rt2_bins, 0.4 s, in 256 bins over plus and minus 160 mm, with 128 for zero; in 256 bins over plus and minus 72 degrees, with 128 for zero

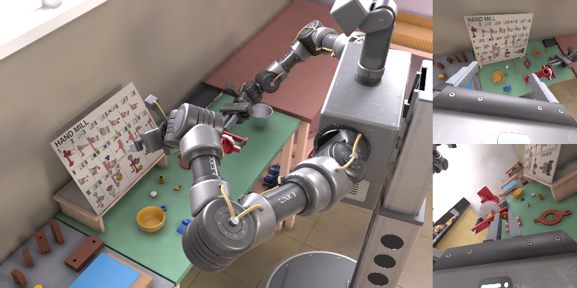R 485 -167 830, 14 99 -9, 91 -17 -38, 15. L 511 272 1116, 60 -45 -66, -60 -80 0, 110. Base. Camera 37 1094 1908, 27 -71 -65, -93 -36 0

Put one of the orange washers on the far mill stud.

0 130 135 128 128 128 128 240 128 128 128 128 128 128 0 128 128 128
